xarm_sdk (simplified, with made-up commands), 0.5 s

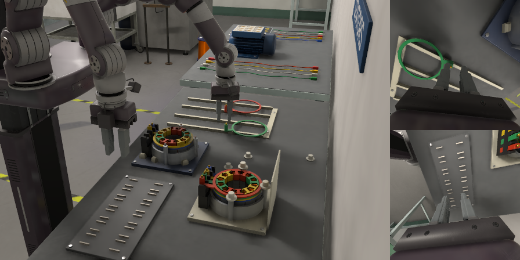R 397 -342 189, 0 0 -100, 100 0 0, 30. L 540 171 63, -1 -1 -100, -95 -32 1, 26. Base. Camera 836 -1114 687, -27 85 -46, 96 30 -1
right.set_servo_cartesian([397.3, -342.4, 188.9, -179.9, -0.1, 90.0])
right.set_gripper_position(267)
left.set_servo_cartesian([540.1, 170.8, 63.2, 179.2, -0.2, -71.4])
left.set_gripper_position(232)
base.move(0.0, 0.0, 0.0)

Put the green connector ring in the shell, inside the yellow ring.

right.set_servo_cartesian([396.8, -342.7, 188.9, -179.8, -0.1, 90.0])
left.set_servo_cartesian([548.2, 177.7, 48.7, 179.9, 0.0, -70.4])
